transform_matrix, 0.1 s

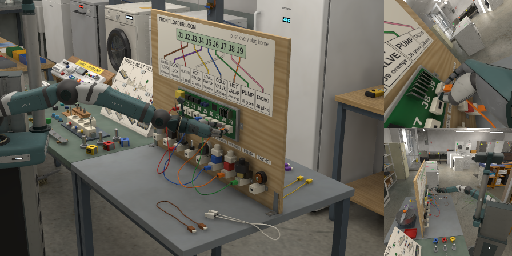R 237 881 262, -40 90 -17, 91 37 -20, 15, tips 16 26 124, 15 69 125, 6 44 75. Base. Camera 2287 463 995, -93 14 -33, 15 99 -1
matrix: 0.114 0.908 -0.403 0.237 0.230 0.370 0.900 0.881 0.966 -0.195 -0.167 0.262; gripper: 0.015; thumb: 0.016 0.026 0.124; index: 0.015 0.069 0.125; middle: 0.006 0.044 0.075
base: 0.000 0.000 0.000

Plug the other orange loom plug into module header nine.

matrix: 0.114 0.909 -0.402 0.238 0.230 0.369 0.901 0.880 0.967 -0.195 -0.166 0.262; gripper: 0.018; thumb: 0.015 0.024 0.124; index: 0.015 0.071 0.125
